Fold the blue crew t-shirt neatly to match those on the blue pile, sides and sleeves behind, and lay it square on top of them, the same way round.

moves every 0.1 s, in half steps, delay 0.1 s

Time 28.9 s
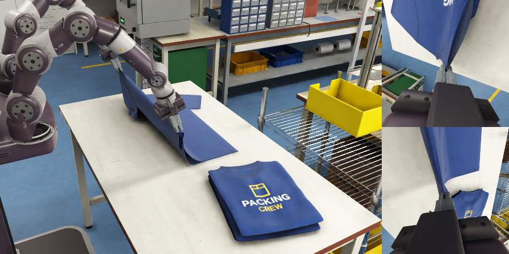C529 R493668540528595517582467548004e425568518 L415667675528594516418533453005e365566627

R473528483499500502500 L472526485499500502500
R473528483 L472528485
R474526485499500502500 L472528485501500503500
R473526483 L472526485500500504500
R473526483497500501500 L473526483
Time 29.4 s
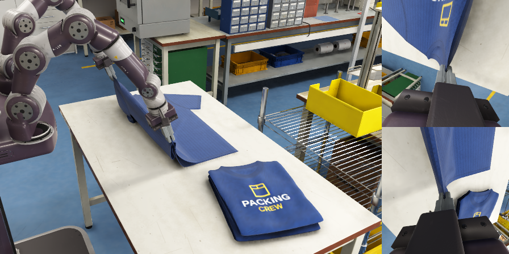C529 R486676536527595516582469548004e425569517 L407675671526595516417531453005e364567628

R473526483496500502500 L473526483499500502500
R473526483 L470526484
R473526483499500502500 L470526484499498502500
R471526482 L470526484
R472526481499500502500 L470526484499500502500
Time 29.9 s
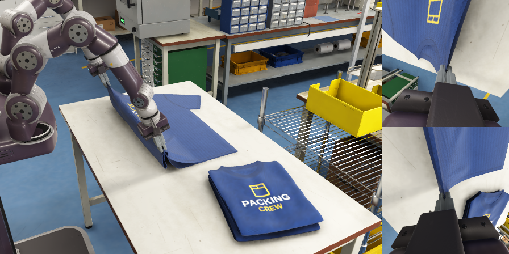C529 R479684531525596514583471548004e425571516 L400683667525596515417529452005e362570629

R473524483 L470524484501500503500
R473524483499500502500 L470524484500500504500
R471524482 L470524484
R471524482499502502500 L468524483499500502500
R469524481499500502500 L468524483499500502500
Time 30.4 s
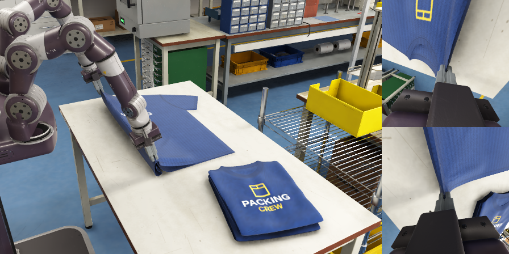C529 R472691527523596514583473548004e423575514 L393690663523596514417527452005e360574628

R469522481499500502500 L469524481
R469522481499500502500 L469522481499500502500
R469522481498500503500e495508497 L468520483499500502500e482518487
R469522481 L468520483498500503500
R470522480499500502500 L467520480
